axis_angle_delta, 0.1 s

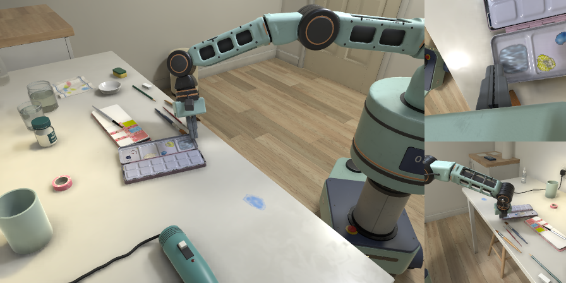R 259 -702 3, 39 22 -89, 49 -87 0, 0. Camera 1000 -515 554, -80 -14 -58, -18 98 0

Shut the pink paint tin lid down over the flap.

position: -0.1 -0.3 1.2; rotation: -0.51 0.86 0.04 13.2; gripper: 0.0
